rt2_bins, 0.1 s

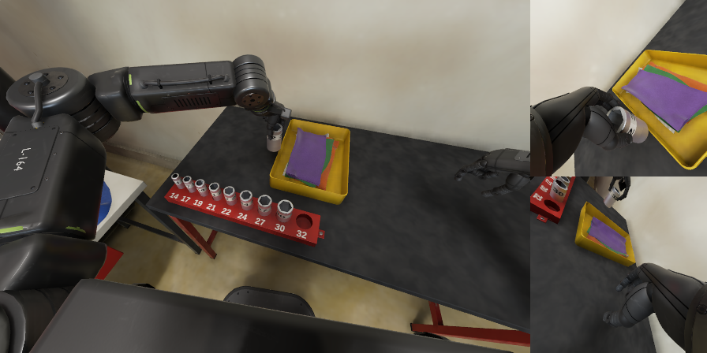R 419 -420 177, 10 -10 -99, 70 71 0, 25, tips 12 13 105, 13 66 105, 5 37 62, -8 34 56, -18 33 50. L 552 41 170, 0 0 -100, -94 35 0, 36, tips 12 -16 104, 20 -65 105, 6 -66 105, -9 -36 47, -18 -35 43. Base. Head 8 52. Camera 128 9 501, 61 9 -79, 14 -99 0

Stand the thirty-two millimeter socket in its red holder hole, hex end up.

0 128 128 128 128 128 128 176 128 128 128 128 128 128 128 128 128 128 128 128 128 128 128 119 123 128 128 128 125 186 128 128 128 128 128 128 128 128 128 128 128 128 128 128 128 128 128 128 128 128
